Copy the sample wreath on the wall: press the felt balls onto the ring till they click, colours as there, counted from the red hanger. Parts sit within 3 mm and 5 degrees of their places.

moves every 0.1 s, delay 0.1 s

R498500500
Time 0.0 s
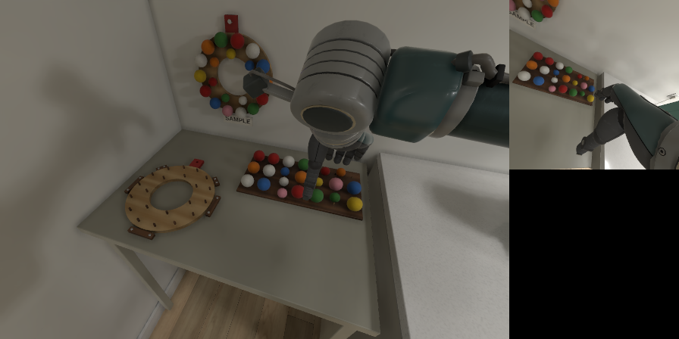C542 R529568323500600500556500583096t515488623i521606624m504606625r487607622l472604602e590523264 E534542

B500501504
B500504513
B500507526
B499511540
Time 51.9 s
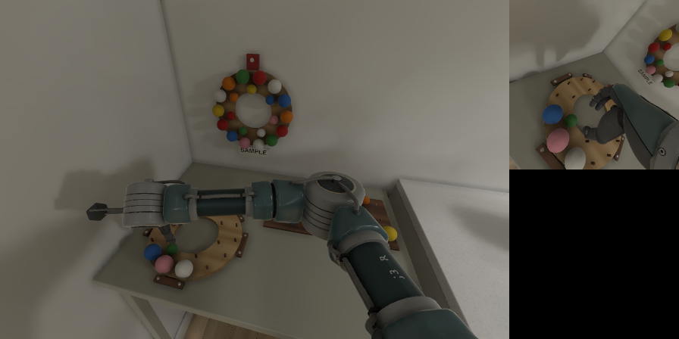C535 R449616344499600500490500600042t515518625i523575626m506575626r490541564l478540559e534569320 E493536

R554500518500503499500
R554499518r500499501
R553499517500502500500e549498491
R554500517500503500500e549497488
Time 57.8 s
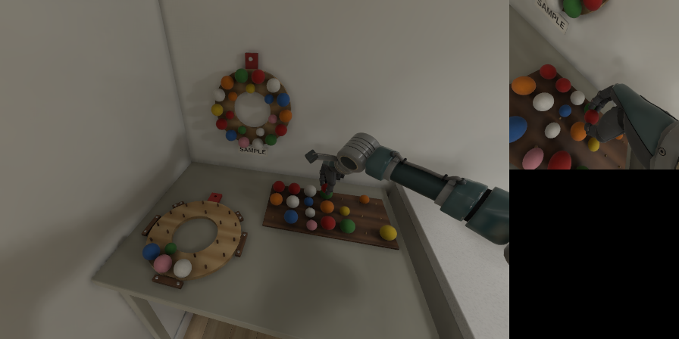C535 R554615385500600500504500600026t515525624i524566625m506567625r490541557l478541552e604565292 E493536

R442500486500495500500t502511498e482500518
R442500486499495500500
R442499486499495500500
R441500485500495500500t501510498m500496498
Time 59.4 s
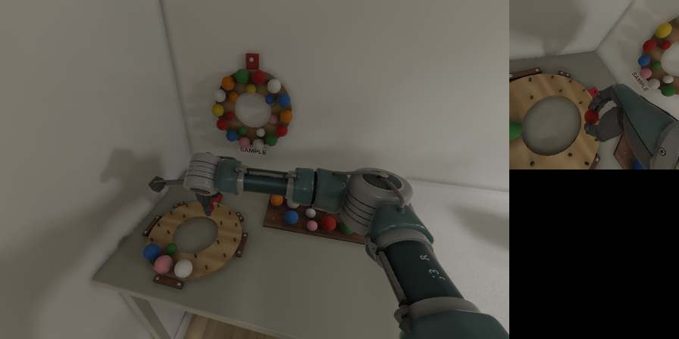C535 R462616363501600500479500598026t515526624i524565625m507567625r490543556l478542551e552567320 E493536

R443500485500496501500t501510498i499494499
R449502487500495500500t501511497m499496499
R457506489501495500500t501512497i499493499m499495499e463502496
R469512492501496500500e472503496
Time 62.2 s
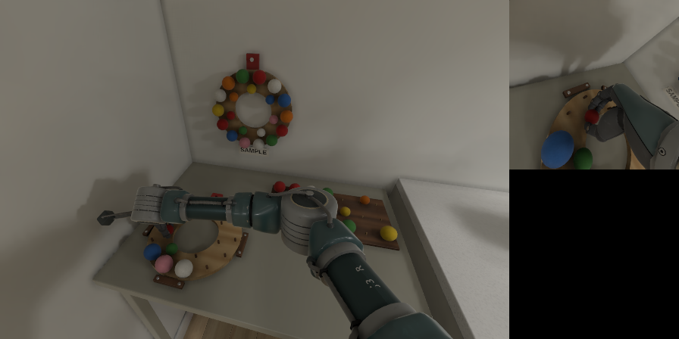C535 R434632357500600500470500595024t515526624i524564625m506565624r490543557l478542552e524576318 E493536

R500513499t504537484i497481493m499484493
Rt505540481i497479491m499482492
R501508499t505541481i497479492m499481492
R500503499t505539482i497480492m500482492
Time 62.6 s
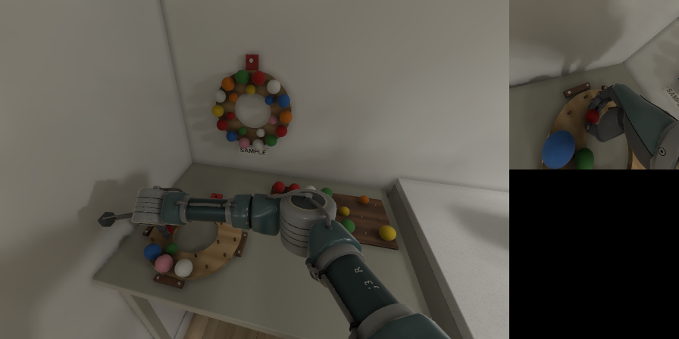C535 R433633357500600501470499595022t515527624i524563625m506565624r490543556l478542551e523577318 E493536

R500498499t504536484i497482493m500484493e501495501
R500496499t504533486i497484494m500485494
R500495499t503531488i497485495m499487495r500500499
Rt502528489i497486495m499488495
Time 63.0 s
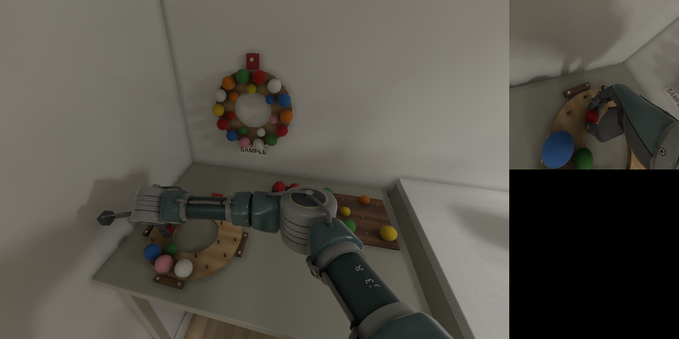C535 R434632356500600500470500595023t516527624i524564625m506565625r490543556l478542551e524576318 E493536

Rt502527491i498486496
R500497498t502525492i498487496m500489496
Rt502524492
Rt502524492i497488496
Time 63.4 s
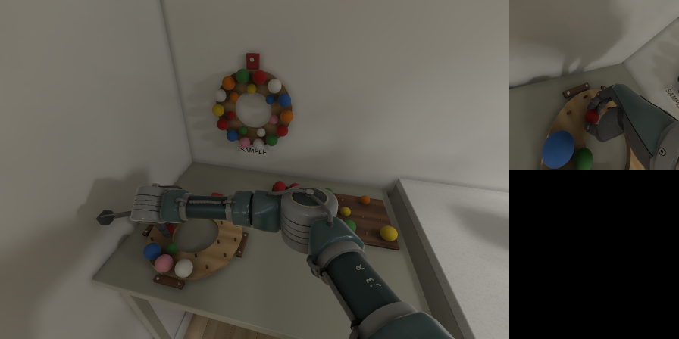C535 R434632356500600500470500595023t515527624i525564625m506565625r490543556l478542551e524575318 E493536

Rt502521494i498490497m500491497
R500500499t501510498i499495499m500496499
R500502499t500499500i501500500m499500500
R500502499i500501500m500501500
Rt500499500i500502500m500502500
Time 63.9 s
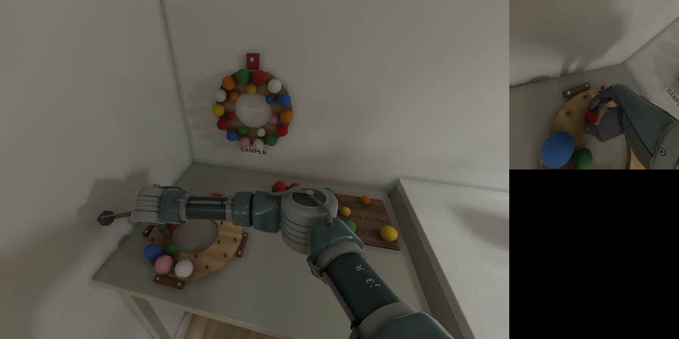C535 R434632356500600500470500595027t515524624i525565626m506566625r490543556l478542551e524576318 E493536

Rt500499500i500502500m500502500
Rt500497500i500504500m500504500
R500494499t500493500i500508500m500508500r500498504l501498502
R500487499t499500500i499502500m500501500r500499504l501497503
R504475499t500497500i499505500m500503500r500498507l500498505
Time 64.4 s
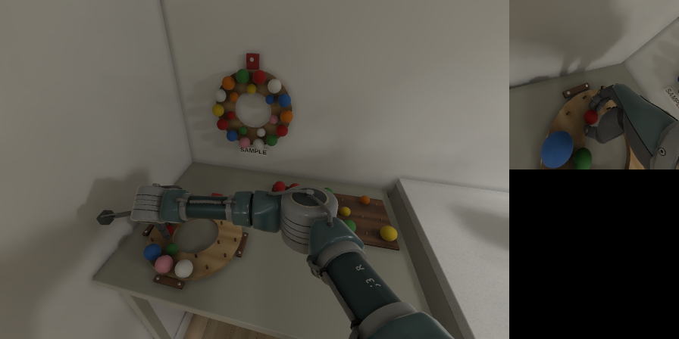C535 R434631356500600500470500595038t515520625i525572626m506573625r490541558l478540552e524576318 E493536

R509465498t500493500i499508500m500507500r500499505
R520465498500499500500t500493500r500500504l501500503e522481506
R531475498r500500502l501500502e532485506
R544487499500498500500r500500502
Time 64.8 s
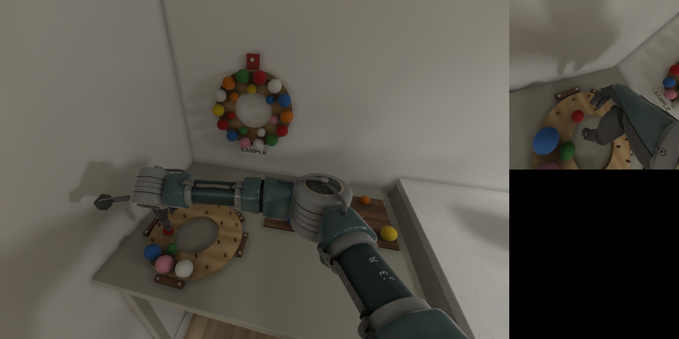C535 R439619356500600500469500595051t515514625i524580626m506580625r490541564l479539557e529570320 E493536

R553494499l500500502
R558497498499498500500r500500501
R559499497e558499493
R558499498500498500500e557498489
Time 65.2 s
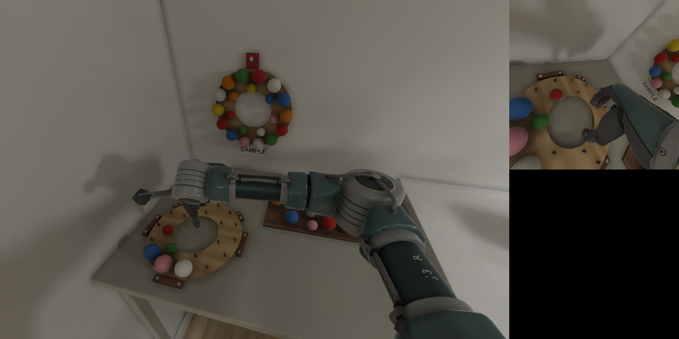C535 R460616356500600500467500594052t515513624i524580626m506580625r490540566l479539559e549568320 E493536

R557500498500498499500e557498485
R557500498e553499482
R557500498499498499500e553498478
R558500498500498500500e554498473
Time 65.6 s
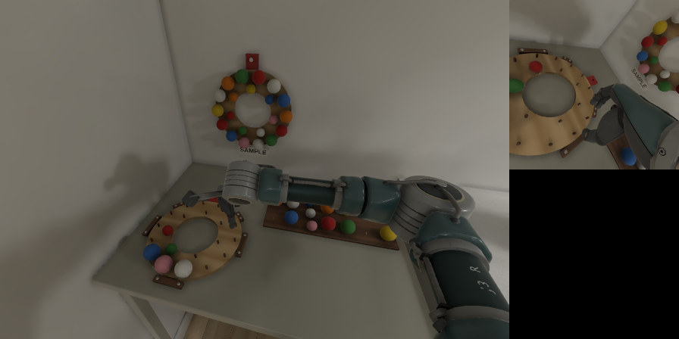C535 R484616356500600500465500594052t515513624i524580626m506580625r490540566l479539559e572568315 E493536

R558500498500498500500e551496470
R558500498
R557499498500498500500
R557500498
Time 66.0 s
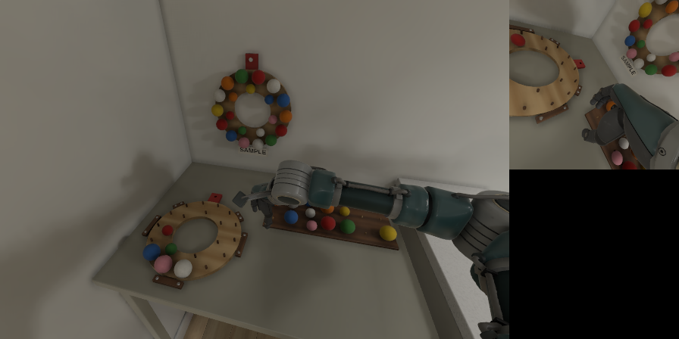C535 R507616356500600500463500593052t515513624i524580626m506580625r490540566l479539559e592566303 E493536

R558499498500498500500
R558499498
R557499498500498499500
R557500498
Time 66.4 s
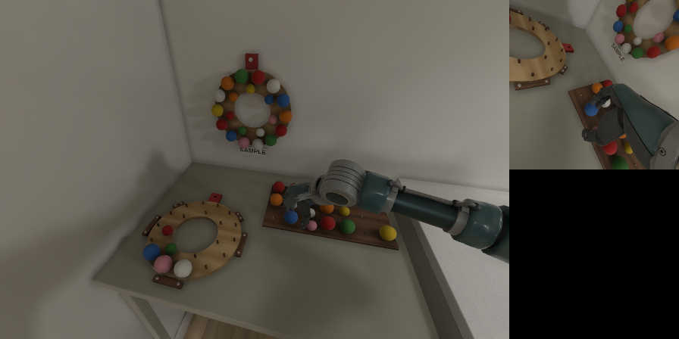C535 R530616356499600501460499592052t515513624i524580626m506580625r490540566l479539559e608565287 E493536

R558500498500498500500
R558499498
R558499498500499500500
R557499498500499499500
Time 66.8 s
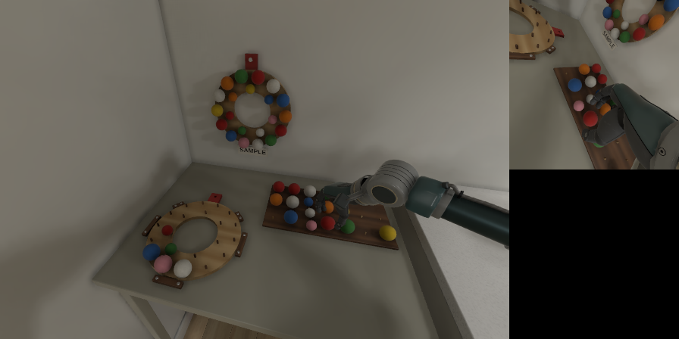C535 R554616356499600500458499591052t515513624i524580626m506580625r490540566l479539559e617563272 E493536

R558500498500498499500
R557499498500498500500
R558499498500498500500
R553501498
